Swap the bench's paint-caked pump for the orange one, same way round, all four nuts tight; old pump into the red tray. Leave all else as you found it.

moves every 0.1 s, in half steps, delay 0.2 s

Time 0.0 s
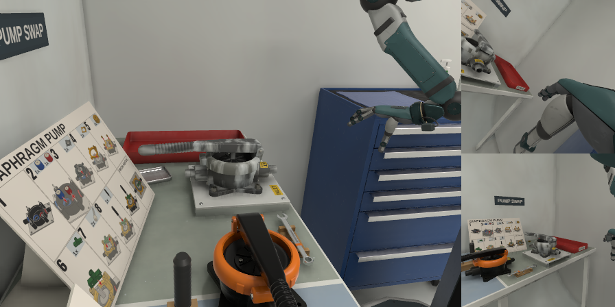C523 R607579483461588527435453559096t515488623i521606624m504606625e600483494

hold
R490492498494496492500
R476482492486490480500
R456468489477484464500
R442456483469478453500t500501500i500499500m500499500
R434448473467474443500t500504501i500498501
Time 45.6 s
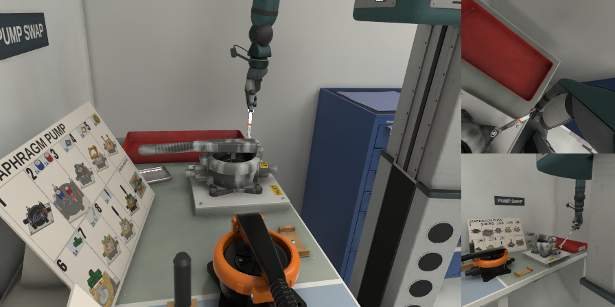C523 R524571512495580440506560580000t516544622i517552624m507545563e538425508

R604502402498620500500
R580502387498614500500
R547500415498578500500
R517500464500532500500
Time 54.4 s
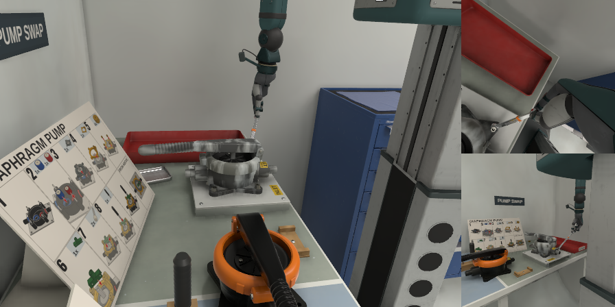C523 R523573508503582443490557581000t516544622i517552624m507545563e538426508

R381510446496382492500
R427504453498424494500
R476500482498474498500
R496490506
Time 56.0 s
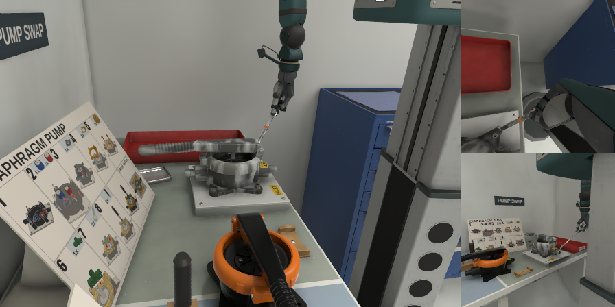C523 R542570503459580456553560559000t517544622i517552624m507545563e545423512

hold
R502500498
hold
R500498498500500500500
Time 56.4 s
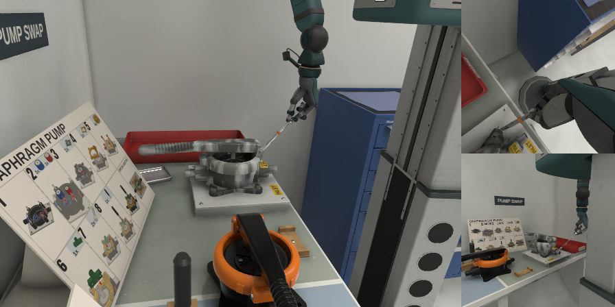C523 R549571490444580478574560530000t517544622i517552624m507545563e540428510

hold
R498504492504500504500
R496516482510500512500
R494522474512500514500
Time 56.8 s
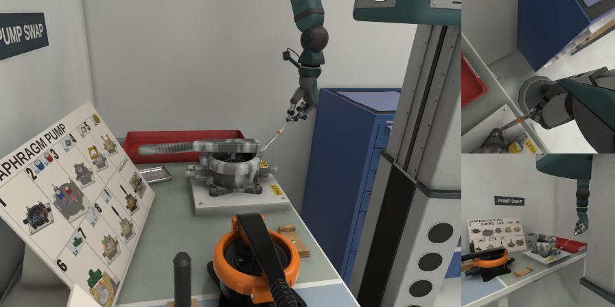C523 R549570490444580478574560530000t517544622i517552624m507545563e540427510

R488520478
R482514506504480502500
R467502553504436494500
R446492587504398490500
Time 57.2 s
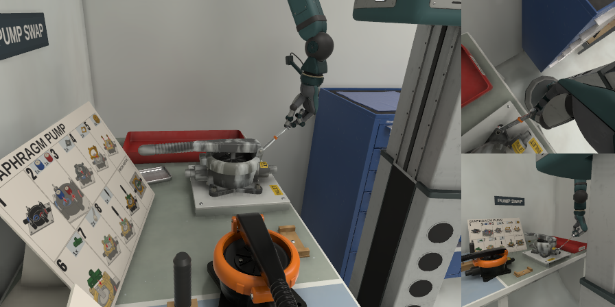C523 R548574486439577483570563534000t517544622i517552624m507545563e534435507

R426490591504382488500
R407494578502378490500
R393494560502378490500
R383496540502378492500
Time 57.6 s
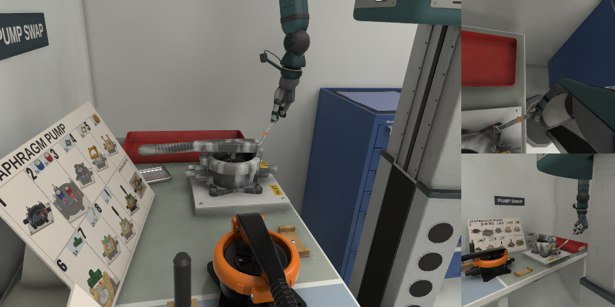C523 R536574501469581450533558574000t516544622i517552624m507545563e540427510

R376498516502378496500
R372500488502378496500
R369504462498376494500
R393504450498396492500
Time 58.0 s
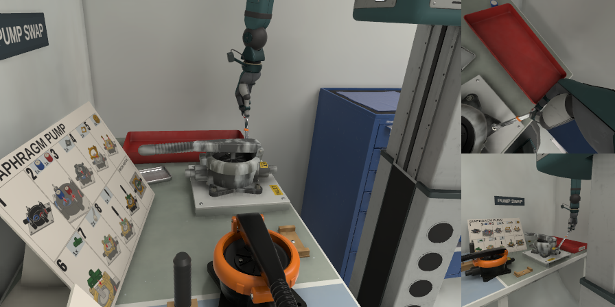C523 R514573507522582447466557574000t517544622i517552624m507545563e534427503

R443502471498446496500
R482494496
R494482512
R504478524500520502500
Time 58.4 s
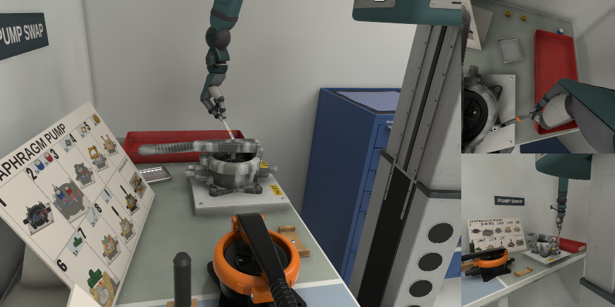C523 R497574501551579467434561544000t517544622i517552624m507545563e523433492

R541484547500564500500
R587492558500602500500
R617496552500618500500
R632498526500622500500
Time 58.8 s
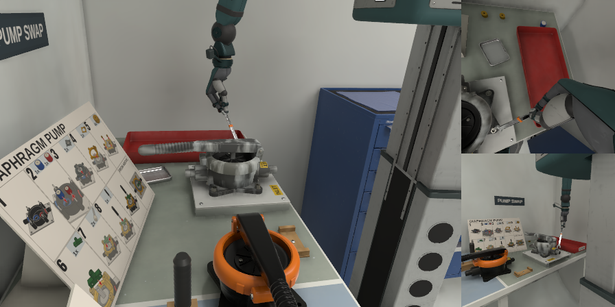C523 R501570508539580454449560561000t517544622i517552624m507545563e526430495

R634500498500622500500
R631502470500620500500
R627502444500620500500
R617500416500622500500
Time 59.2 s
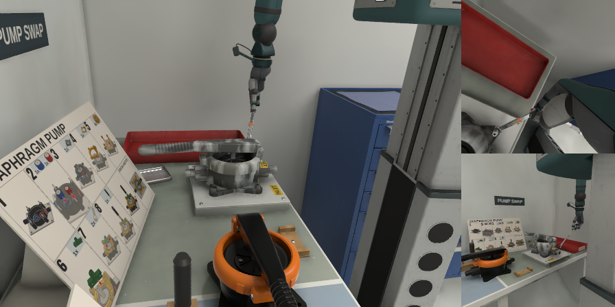C523 R523570512496580440505560580000t517544622i517552624m507545563e539424508

R598502394498622500500
R568502397498602500500
R535502437498558500500
hold
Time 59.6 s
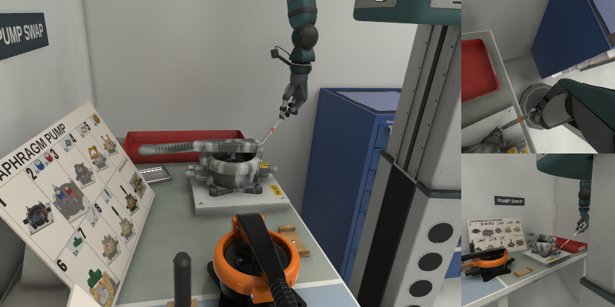C523 R545570498451580465564560548000t517544622i517552624m507545563e543424512

R502500502
hold
hold
R498500498
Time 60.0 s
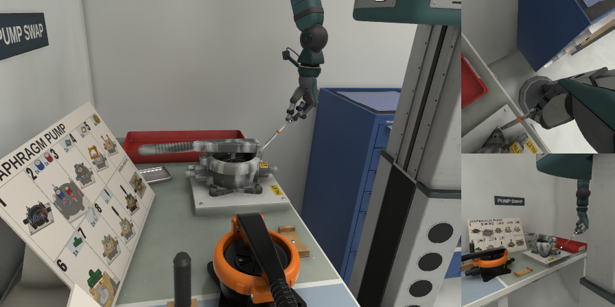C523 R549570491444580478574560530000t517544622i517552624m507545563e540427510

R498498498500500500500
hold
hold
hold
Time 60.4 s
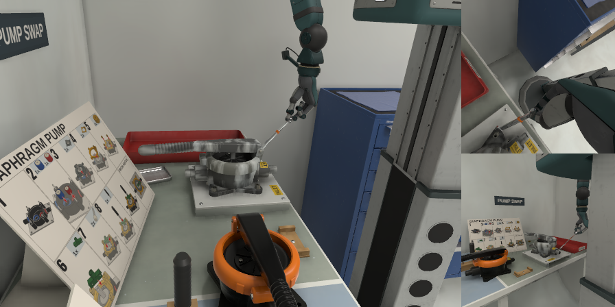C523 R549570490444580478574560530000t517544622i517552624m507545563e540427510

R500514482508500508500t502526486
R501528468514500516500
R495526470
R488518490504492504500
R473506536502454496500
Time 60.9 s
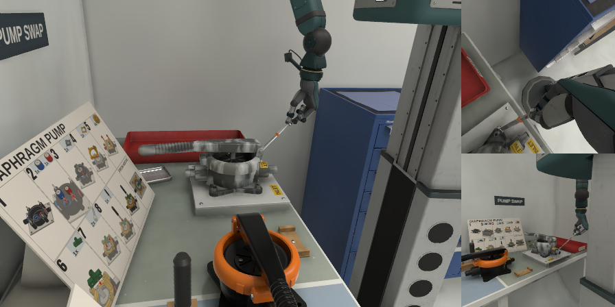C523 R549573487440578482571562533000t517544622i517552624m507545563e536433508

R455494577504412490500
R436490597504386490500
R418494587502380490500
R397494570502378490500
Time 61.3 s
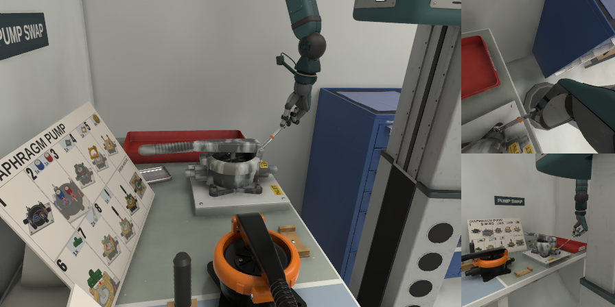C523 R544574492449579466558560555000t517544622i517552624m507545563e538431510

R385494550502378492500
R374496528502376494500
R372498500502376496500
R367502472500376494500
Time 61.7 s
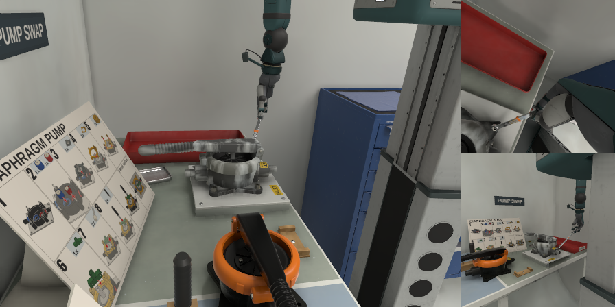C523 R525573507497582442499558582000t517544622i517553624m507545563e537426507

R381504452498384494500
R425502463498426496500
R474496486500474500500
R494486506
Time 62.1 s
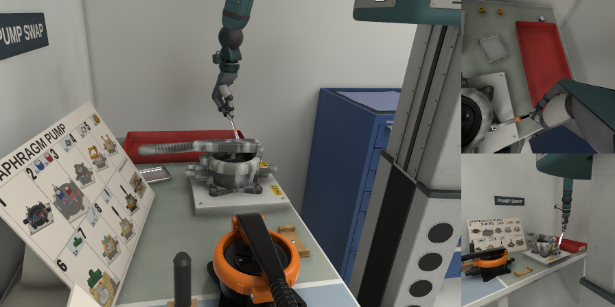C523 R501574504545580461439560552000t517544622i517553624m507545563e525432495

R494480516500508500500
R521482540500544500500
R569490557500588500500
R611494556500614500500
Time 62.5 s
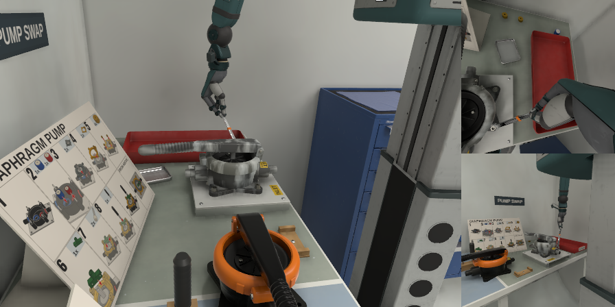C523 R497571503549580466434560546000t517544622i517553624m507545563e524432492

R631498538498620500500
R636500506500622500500
R632502476500620500500
R627500448500620500500
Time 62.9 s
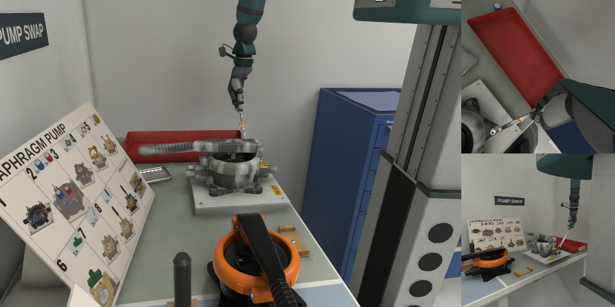C523 R515570513514580442481560578000t517544622i517552624m507545563e535426505

R621502426498620500500
R604502402498620500500
R578502387498614500500
R545500417498576500500
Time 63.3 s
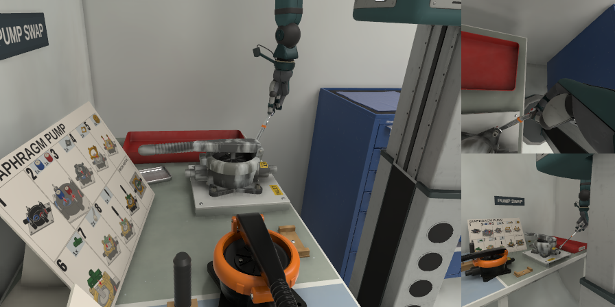C523 R539570504464580452547560565000t517544622i517552624m507545563e545423512

R517500464500532500500
hold
hold
hold
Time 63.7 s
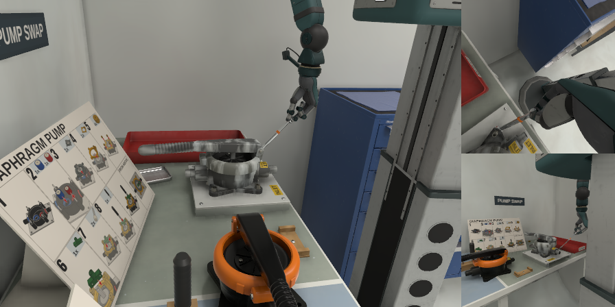C523 R549570489444580477574560531000t516544622i517552624m507545563e539427510

hold
R496512486506500506500
R498526474512502514500
R496528474510502512500
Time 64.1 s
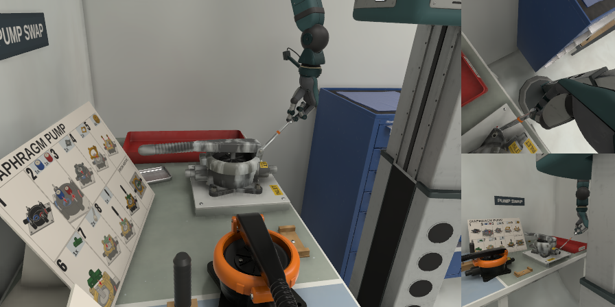C523 R549570489444580478574560530000t516544622i517552624m507545563e539427510

R486520492504492504500
R473506538502454496500
R453494579504412492500
R428496599502386490500
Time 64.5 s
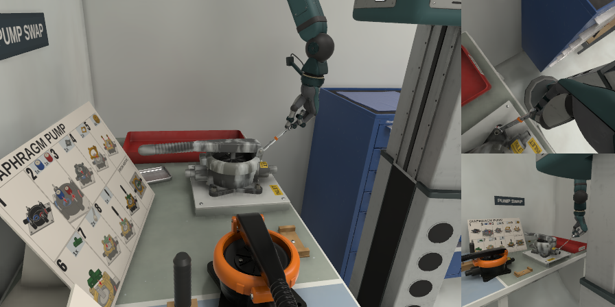C523 R548575486439577483570563533000t516544622i517552624m507545563e534436507

R408496590502378490500
R391500570500376492500
R379500548500376492500
R370502522500376494500
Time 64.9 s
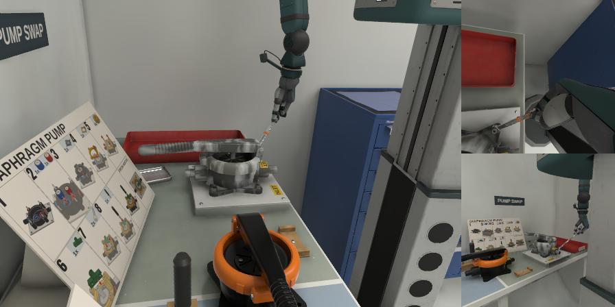C523 R537574502470581449533559574000t516545622i517553624m507545563e541426511

R368502492502376496500
R371504464500376496500
R383506444498382494500
R427504455498424494500
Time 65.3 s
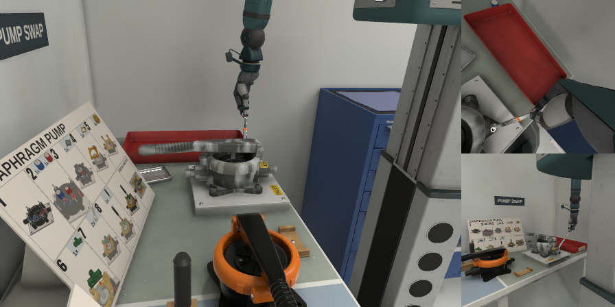C523 R513573509523582447465558574000t516544622i517553624m507545563e532428502

R474500480
R496488504500500500500
R496480514500508500500
R523480540500544500500
